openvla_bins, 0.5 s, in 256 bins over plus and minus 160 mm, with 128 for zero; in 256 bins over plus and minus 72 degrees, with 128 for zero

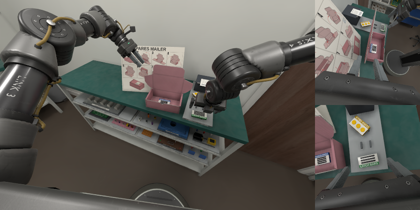R 228 18 524, 13 32 94, 96 21 -21, 110. L -95 -237 591, 65 65 41, -28 70 -66, 35. Base. Head 6 46. Camera 485, 0 -70 -71

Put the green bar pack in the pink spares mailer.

131 151 167 128 128 128 245 128 128 128 128 128 128 80 128 128 128 128 128
